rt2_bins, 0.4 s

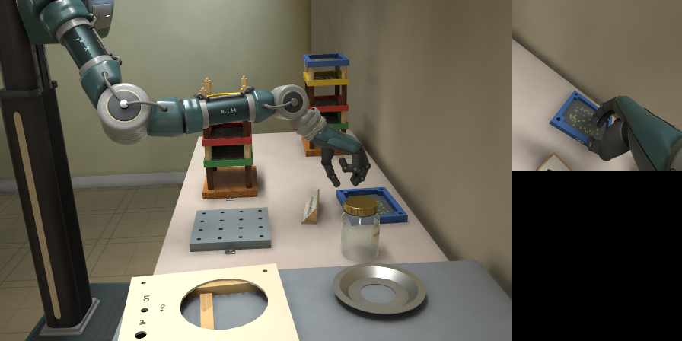R 665 -179 71, 11 1 -99, 99 9 11, 23, tips 15 28 124, 24 66 125, 6 66 125, -10 40 66, -22 39 59. Base. Camera 531 -1227 469, -6 94 -33, 100 4 -4

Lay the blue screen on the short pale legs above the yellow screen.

0 129 128 114 129 128 127 192 128 128 128 128 128 128 128 128 128 128 128 128 128 128 128 128 128 128
